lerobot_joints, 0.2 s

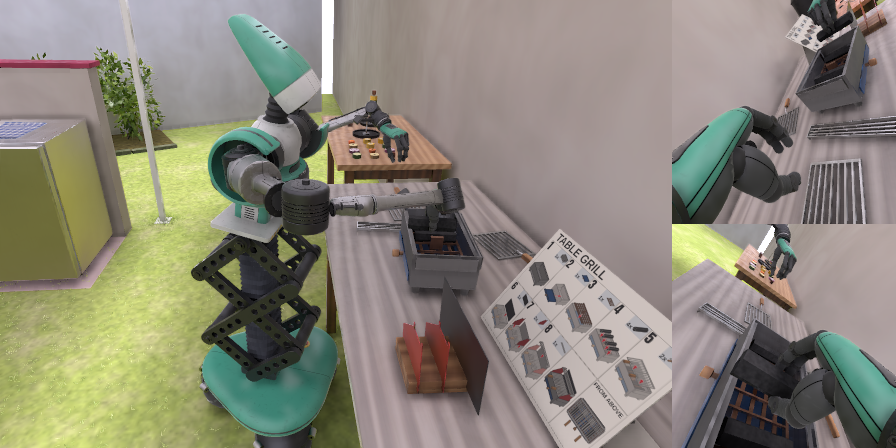R joints 102 46 -96 83 -33 63 106, 523 -77 196, -4 34 -94, -10 94 34, 27, tips 14 24 124, 25 66 125, 6 66 125, -10 43 56, -22 42 51. L joints 142 126 -113 121 113 -70 -44, 368 400 210, 28 -21 -94, -70 62 -35, 32, tips 15 -23 124, 24 -70 125, 6 -70 126, -10 -41 66, -22 -39 60. Torso joints 226. Base. Camera 517 -1141 709, -21 87 -45, 97 25 2
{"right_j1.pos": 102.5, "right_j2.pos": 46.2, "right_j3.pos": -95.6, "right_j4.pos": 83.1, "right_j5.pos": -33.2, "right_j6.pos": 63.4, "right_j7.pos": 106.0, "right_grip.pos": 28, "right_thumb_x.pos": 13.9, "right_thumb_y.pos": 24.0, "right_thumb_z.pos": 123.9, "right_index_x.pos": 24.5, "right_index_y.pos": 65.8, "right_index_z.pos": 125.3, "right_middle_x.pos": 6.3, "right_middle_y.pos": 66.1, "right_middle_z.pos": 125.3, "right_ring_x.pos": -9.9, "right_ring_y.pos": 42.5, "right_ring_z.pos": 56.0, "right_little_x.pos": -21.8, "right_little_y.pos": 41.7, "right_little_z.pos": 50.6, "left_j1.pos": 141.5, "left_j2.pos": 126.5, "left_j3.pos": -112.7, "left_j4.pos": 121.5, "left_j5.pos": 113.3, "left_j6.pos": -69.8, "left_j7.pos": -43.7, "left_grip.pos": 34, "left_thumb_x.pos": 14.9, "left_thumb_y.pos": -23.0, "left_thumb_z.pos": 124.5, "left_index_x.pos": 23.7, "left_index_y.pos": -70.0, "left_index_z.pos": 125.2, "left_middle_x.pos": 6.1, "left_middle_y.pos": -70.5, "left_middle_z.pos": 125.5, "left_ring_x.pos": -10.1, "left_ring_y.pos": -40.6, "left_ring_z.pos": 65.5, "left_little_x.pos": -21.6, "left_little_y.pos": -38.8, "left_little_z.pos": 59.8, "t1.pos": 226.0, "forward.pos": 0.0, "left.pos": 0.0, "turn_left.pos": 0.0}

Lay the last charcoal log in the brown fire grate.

{"right_j1.pos": 99.4, "right_j2.pos": 36.9, "right_j3.pos": -94.6, "right_j4.pos": 72.1, "right_j5.pos": -32.1, "right_j6.pos": 67.7, "right_j7.pos": 100.4, "right_grip.pos": 13, "right_thumb_x.pos": 18.9, "right_thumb_y.pos": 61.0, "right_thumb_z.pos": 108.9, "right_index_x.pos": 20.6, "right_index_y.pos": 46.3, "right_index_z.pos": 118.4, "right_middle_x.pos": 5.3, "right_middle_y.pos": 47.1, "right_middle_z.pos": 116.9, "right_ring_x.pos": -10.1, "right_ring_y.pos": 42.8, "right_ring_z.pos": 56.0, "right_little_x.pos": -21.1, "right_little_y.pos": 40.8, "right_little_z.pos": 51.0, "left_j1.pos": 141.5, "left_j2.pos": 126.5, "left_j3.pos": -112.7, "left_j4.pos": 121.5, "left_j5.pos": 113.3, "left_j6.pos": -69.9, "left_j7.pos": -43.7, "left_grip.pos": 34, "left_thumb_x.pos": 14.7, "left_thumb_y.pos": -23.1, "left_thumb_z.pos": 124.5, "left_index_x.pos": 23.0, "left_index_y.pos": -70.1, "left_index_z.pos": 125.2, "left_middle_x.pos": 6.1, "left_middle_y.pos": -70.5, "left_middle_z.pos": 125.5, "left_ring_x.pos": -10.1, "left_ring_y.pos": -40.7, "left_ring_z.pos": 65.1, "left_little_x.pos": -21.3, "left_little_y.pos": -38.8, "left_little_z.pos": 59.9, "t1.pos": 226.0, "forward.pos": 0.0, "left.pos": 0.0, "turn_left.pos": 0.0}
